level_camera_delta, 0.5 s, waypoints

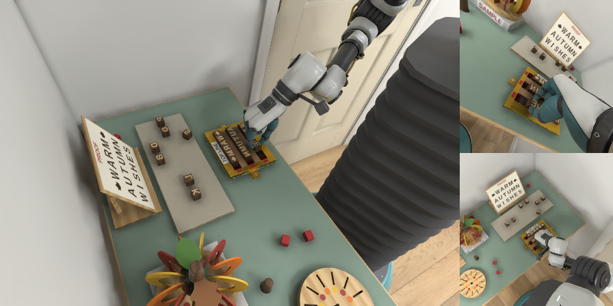R 118 559 493, -1 100 -1, -89 -1 -45, 6, tips 15 32 124, 15 62 126, 7 45 62, -10 42 56, -22 42 51. Base. Camera 597, 6 78 63, 100 -8 0

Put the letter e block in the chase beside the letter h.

R498503504500500500494t501513496i502487496m500500500r500500500l500500500 B500500500
